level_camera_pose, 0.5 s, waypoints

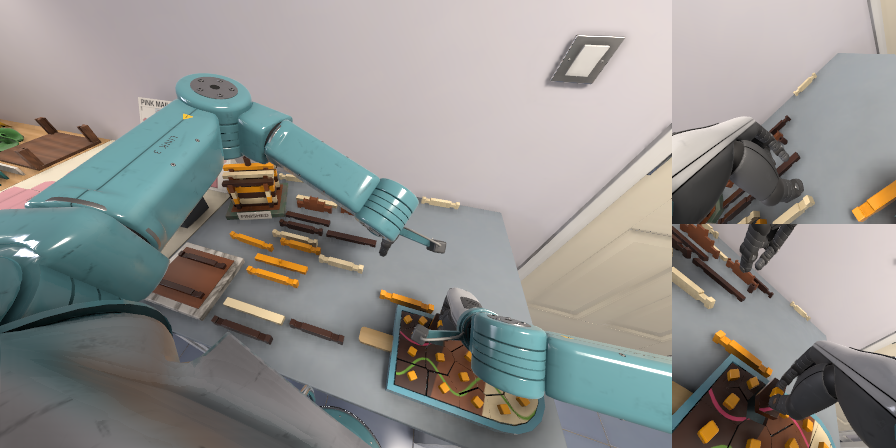R 224 481 173, 0 100 0, 41 0 91, 2, tips 15 35 124, 16 60 126, 7 44 69. L 113 407 327, 0 100 0, -28 0 -96, 18, tips 15 -23 124, 16 -70 125, 7 -44 75. Base. Head 32 46. Camera 552, 0 72 69, 100 0 0
R556620293500600500541500591002t500500500i500500500m500500500 L528602332500600500472500404018t500500500i500500500m500500500 B500500500 E500500

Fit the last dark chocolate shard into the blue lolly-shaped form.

R556624293500600500542500591000t501505499i501495499m500500499 L528602332500600500472500404019i500501500
